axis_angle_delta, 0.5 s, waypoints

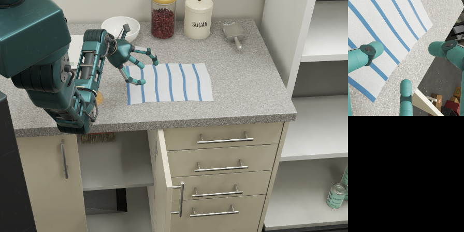R 609 153 1022, 56 -50 -66, -45 -85 27, 68, tips 0 -42 153, 36 21 152, -36 21 152. Camera -457 -732 2040, 61 43 -66, 61 -79 4

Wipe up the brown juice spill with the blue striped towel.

position: 1.8 7.0 -1.1; rotation: -0.73 0.03 0.68 12.2; gripper: 6.8; thumb: 0.0 0.0 0.0; index: 0.0 0.1 0.1; middle: 0.0 0.0 0.1
